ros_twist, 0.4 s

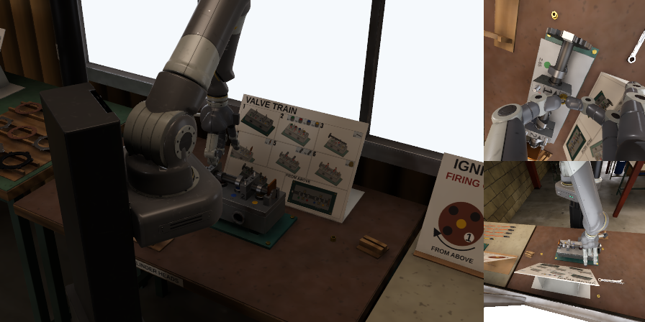R 364 377 159, -7 -8 -99, 68 73 -11, 6, tips 0 -17 158, 30 113 167, 0 12 159, -30 112 167. Base. Camera -316 -1042 1078, 41 76 -51, 88 -47 0

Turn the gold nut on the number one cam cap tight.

twist: {linear: {x: 0.003, y: -0.005, z: 0.000}, angular: {x: 0.00, y: 0.00, z: -2.14}}
gripper: {position: 0.000}
thumb: {thumb_x: 0.000, thumb_y: 0.006, thumb_z: -0.003}
index: {index_x: 0.000, index_y: -0.023, index_z: 0.014}
middle: {middle_x: 0.000, middle_y: -0.006, middle_z: -0.003}
ring: {ring_x: 0.000, ring_y: -0.014, ring_z: 0.010}
cmd_vel: {linear: {x: 0.000, y: 0.000}, angular: {z: 0.000}}
